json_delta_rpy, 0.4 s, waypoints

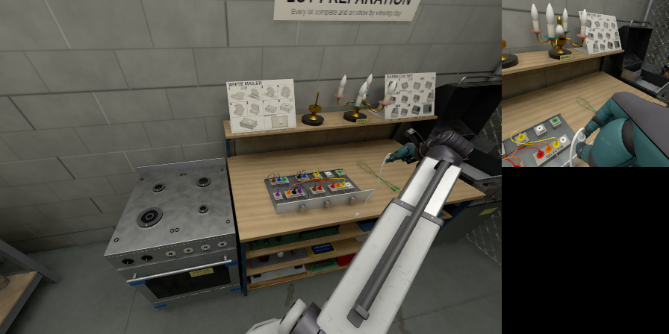R 496 -551 394, 46 26 -85, 50 -87 1, 0, tips 13 44 121, 16 65 123, 7 33 72, -8 29 64, -17 31 57. Base. Camera 37 149 826, 77 -18 -61, -23 -97 0

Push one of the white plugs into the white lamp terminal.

{"arm": {"position": {"x": -5.3, "y": -75.4, "z": -3.8}, "rotation": {"roll": 0.7, "pitch": -1.2, "yaw": -8.7}, "thumb": {"thumb_x": 3.5, "thumb_y": 16.9, "thumb_z": -8.0}, "index": {"index_x": 2.7, "index_y": -15.8, "index_z": -3.9}, "middle": {"middle_x": -0.1, "middle_y": -1.1, "middle_z": -1.0}, "ring": {"ring_x": -0.5, "ring_y": 0.1, "ring_z": -1.3}, "little": {"little_x": 0.5, "little_y": 0.1, "little_z": 1.5}}, "base": {"forward": -0.2, "left": 0.1, "turn_left": 0.0}}
